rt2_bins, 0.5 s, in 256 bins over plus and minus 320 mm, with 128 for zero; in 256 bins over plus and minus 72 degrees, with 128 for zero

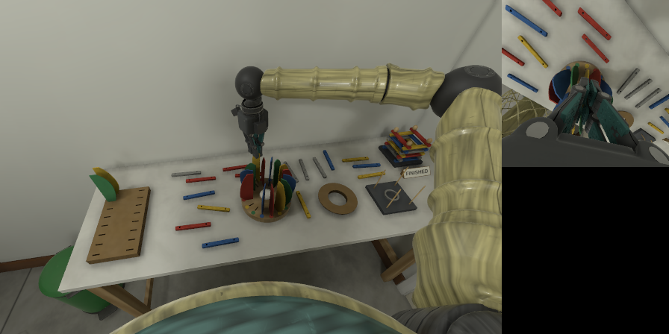R 680 -185 203, -9 -4 -100, 29 -96 1, 2. Base. Camera 128 -22 729, 66 -18 -73, -26 -97 0

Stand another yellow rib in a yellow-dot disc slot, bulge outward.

0 128 128 126 128 128 128 255 128 128 128
